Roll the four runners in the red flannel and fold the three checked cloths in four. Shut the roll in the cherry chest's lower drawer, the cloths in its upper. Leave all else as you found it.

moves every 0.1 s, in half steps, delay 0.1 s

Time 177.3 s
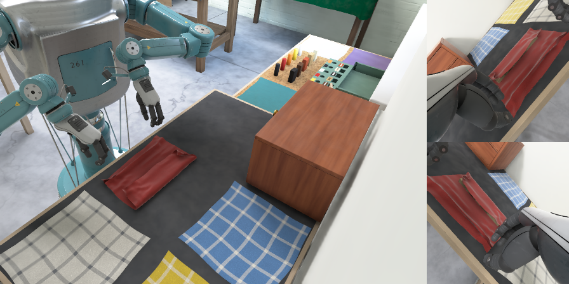C542 R426653399500600500590500457026t515526624i521568625m504567625e341640396 L458653444500600500430500571026t515474624i521433625m504433625e495613511

hold
hold
hold
R506504500499500497500t500495500i500505500m500505500 L503504497497500497500t500505500i500495500m500495500
R513506498496500492500t500491500i500509500m500509500 L505506493494500494500t500509500i500491500m500491500
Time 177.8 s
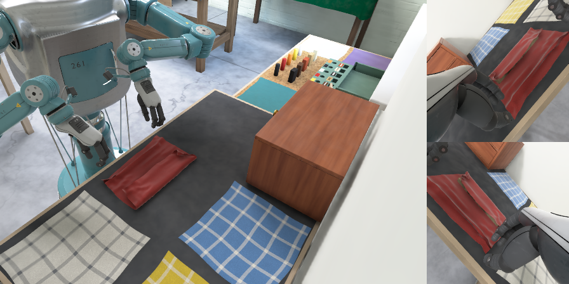C542 R427653399500600500590500457026t515526624i521568625m504567625e342640396 L459653443500600500430500571026t515474624i521433625m504433625e496613511

R523514495493502485500 L508514488489498488500
R532520494488502479500 L513518481484496484500
R536522494487502476500 L514520479481496481500
R539522492488502474500 L516522478479498480500
R537522492490502475500 L516524480481498481500
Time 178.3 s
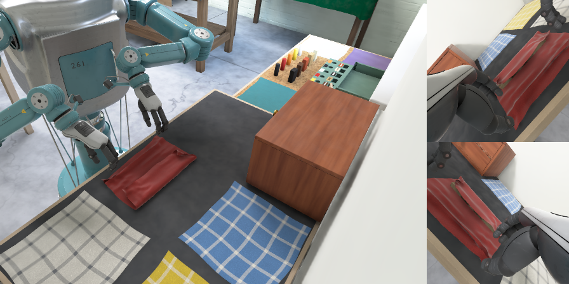C542 R434657397514599492589484456044t515517624i521576625m504576625e340644400 L462657439512599489429516569043t515482624i521424625m504424625e494615510

R532522494490502480500 L513522481483498483500
R522522497493502485500 L509520486487498489500
R513520498495502490500 L505520493494500494500
R505518498 L501520498497500497500e496504499
R500518500 L501516498
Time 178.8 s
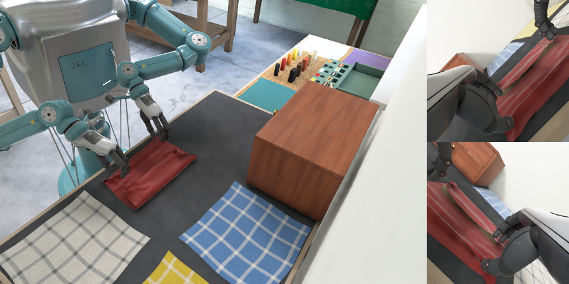C542 R442662395530594485584467457044t515517624i521577625m504576625e338650406 L465663435524594477432533565044t515482624i521424625m504424625e493620509

R500512500 L501512498
R500508500 L500508500
R500504500
hold
hold
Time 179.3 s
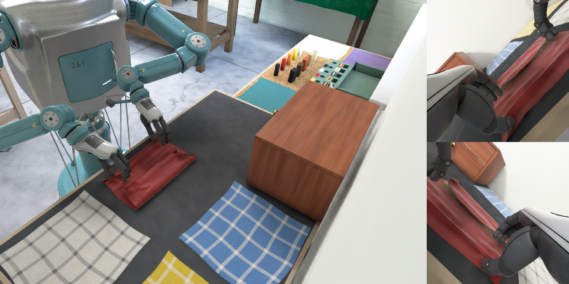C542 R442665395530594484584466457044t515517624i521577625m504576625e337651407 L465665435525594476432534564044t515482624i521424625m504424625e492620509

hold
L500502500
R500502500
L500504500
R500504500
R500504500 L499504502
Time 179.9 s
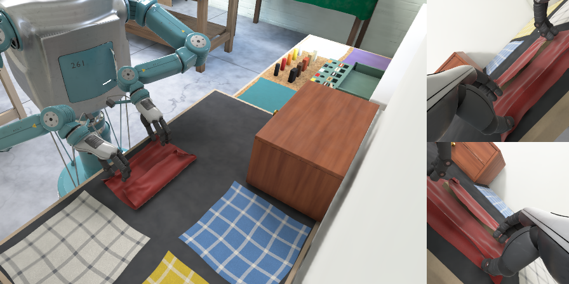C542 R442666395530594484583466457044t515517624i521577625m504576625e337651407 L465666435525594476432534564043t515482624i521424625m504424625e492620510

R497504501 L497504501
R494504504 L497504503t500501501
R490504505 L494504504
R487504508t500498501 L491504507t500503501
R487504508t500497501 L489504507
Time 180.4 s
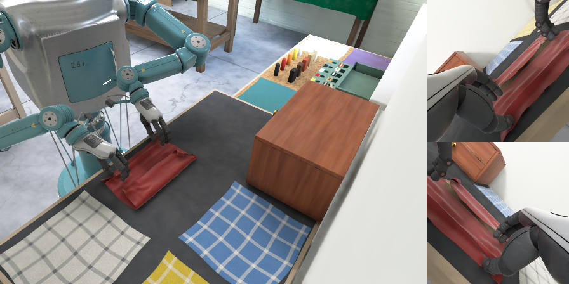C542 R440666396530594484583466457042t515520624i521577625m504576625e336651408 L465666435525594476432534564041t515479624i521424625m504424625e492621510

R487504508t500496501 L489504507t500505500
R487504508 L491504507t500506500
R486504510t500494501 L491504507
R486504510 L491504507t499507501
R487504508t500494500 L489504507
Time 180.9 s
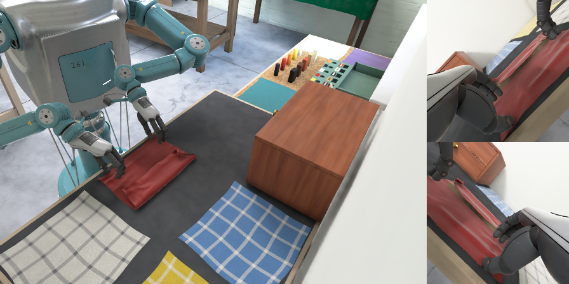C542 R437666398530594484583466457041t515520625i521577625m504576625e333651408 L462666437525594476432534564042t515481624i521424625m504424625e491622509

R487504508t500493500 L489504507
R487504508 L491504507t500507500
R487504508t500494500 L490506509
R487504508t500494500 L490506509t500507500
R485506507 L491506507
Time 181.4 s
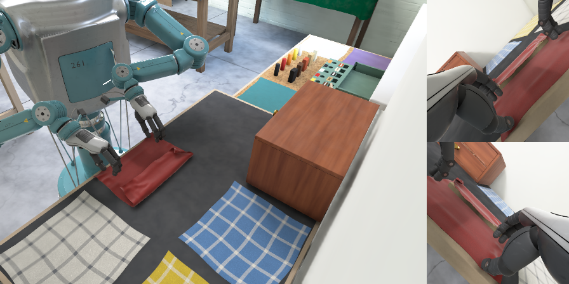C542 R434666401530594484583466457044t515517624i521577625m504576625e330650409 L460666439525594476432534564043t515482624i521424625m504424625e491623509

R487506508 L491506507
R489504507 L492506506e498498493
R492504504 L494506504t500507501
hold
Rt499497501
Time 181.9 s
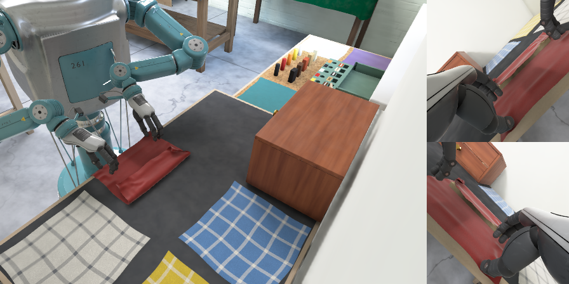C542 R431666402530594484583466457047t515515624i521577625m504576625e327650410 L458666440525594476432534564043t515482624i521424625m504424625e490623508

Rt499499501
hold
Rt500502500
Rt500503500
Lt500508500
R500500500t500504499 L499504502
R500498500t500504499 L499502502t500509500
R501496498t500504499 L500498500
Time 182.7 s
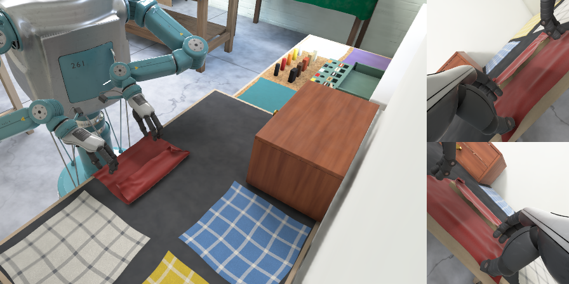C542 R431666402530594484584466457046t515516625i521577625m504576625e327650410 L458666440524594477432534565047t515486624i521424625m504424625e490623508

R500494500 L497494501t500498500
R495494502t499500500 L495494502t500494500
R489496507t500499500 L489496507t500493500
R483500511 L483500511
R482502515 L480502514
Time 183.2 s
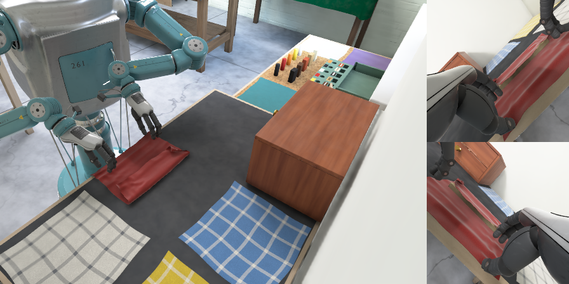C542 R429665403530594484583466457044t515518624i521577625m504576625e326650410 L456665441525594476432534565045t515484624i521424625m504424625e490623507

R482504515 L480504514
R486506510 L483508511
R492512506 L492514506
R497516501 L497516501
R498520499 L500518500
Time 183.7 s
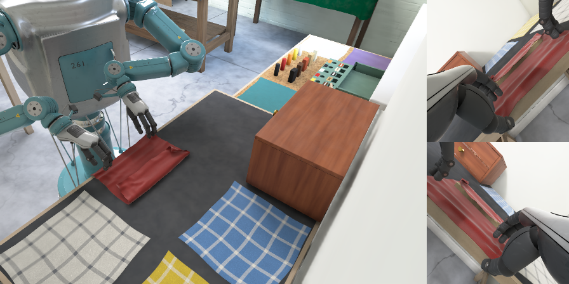C542 R426667406530594484583466457044t515517624i521577625m504576625e321649412 L453667444525594476432534564044t515483624i521424625m504424625e488626507

R500518500 L500518500
R499516502 L497518501
R497514503 L497512503e499500497
R494508504 L494506504
R492502506 L492502504
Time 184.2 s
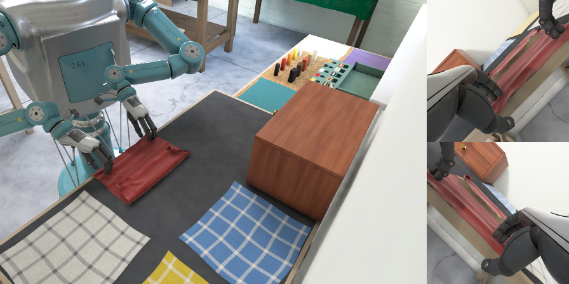C542 R425671406530594484583466457044t515517624i521577625m504577625e320650414 L452671444525594476432534564044t515483624i521424625m504423625e487628507

R490502505e491492497 L492502506
R492500506 L492500506
R494500504 L494500504
R497498503 L497498503
R500496500 L500496500
